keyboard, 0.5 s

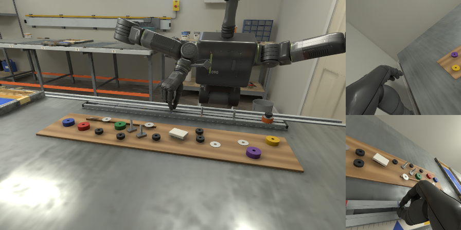R 5 302 727, -3 100 -2, -67 -4 -74, 0, tips 15 37 124, 16 55 125, 7 44 65, -10 42 58, -21 41 53. L 563 4 580, 0 100 0, 20 0 98, 96, tips 15 12 123, 21 -106 124, 4 -106 125, -13 -107 122, -28 -104 102. Base. Camera 337, 1 42 91, 100 -2 0

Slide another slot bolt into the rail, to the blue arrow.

R> a1 index 1 1 1 middle 0 -1 1 ring 0 -1 1
